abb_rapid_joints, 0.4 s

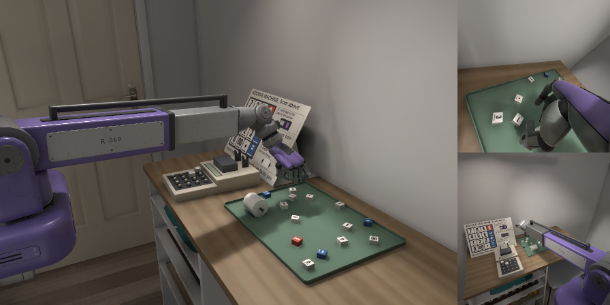R joints -10 85 184 -32 -72 80, 779 41 70, 5 9 -99, 47 -88 -6, 15, tips 17 24 104, 17 72 106, 7 36 87, -8 31 79, -18 33 70. Torso joints 695. Base. Camera 163 -818 558, 40 85 -34, 90 -44 -4
MoveAbsJ [-9.7,84.9,184.0,-32.0,-71.5,80.4], vmax, fine, tool0;
g_MoveTo 15.1;
Set_thumb [17.3,24.1,104.3];
Set_index [17.3,71.8,105.6];
Set_middle [6.7,36.5,86.7];
Set_ring [-8.3,31.5,78.5];
Set_little [-18.3,32.6,70.4];
Set_torso [694.6];
Set_base [0.0,0.0,0.0];

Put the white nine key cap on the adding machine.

MoveAbsJ [-4.0,83.1,278.9,-36.6,-76.3,92.7], vmax, fine, tool0;
g_MoveTo 15.3;
Set_thumb [17.5,24.4,104.8];
Set_index [16.8,71.7,106.2];
Set_middle [6.6,36.5,86.3];
Set_ring [-8.2,31.4,78.3];
Set_little [-18.1,32.7,70.8];
